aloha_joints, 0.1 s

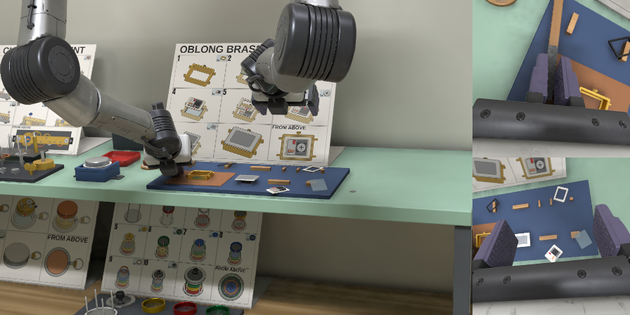R joints -48 12 -26 131 131 37 48, 205 -142 1032, 82 1 -58, 2 -100 0, 94. L joints -37 -7 -14 99 109 25 74, 247 133 884, 78 16 -61, 25 -97 6, 12. Torso joints 613. Base. Camera -1285 -562 1331, 91 33 -25, 33 -94 -5
[-0.641, -0.117, -0.249, 1.724, 1.906, 0.441, 1.290, 0.13, -0.838, 0.211, -0.456, 2.280, 2.279, 0.650, 0.836, 1.00, 0.613, 0.000, 0.000, 0.000]

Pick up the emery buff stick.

[-0.645, -0.115, -0.253, 1.736, 1.919, 0.447, 1.277, 0.00, -0.838, 0.211, -0.456, 2.280, 2.279, 0.650, 0.836, 1.00, 0.613, 0.000, 0.000, 0.000]
